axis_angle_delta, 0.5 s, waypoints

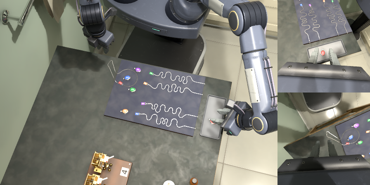R 400 -65 103, 0 0 -100, 16 99 0, 24. L 471 438 83, -11 -61 -79, -98 18 0, 32. Camera 925 424 1254, -33 -22 -92, -43 90 -6

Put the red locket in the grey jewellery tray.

right position: 0.0 0.0 0.0; rotation: 0.64 -0.77 0.00 0.1
left position: 0.2 1.1 3.7; rotation: -0.74 0.58 -0.34 0.2
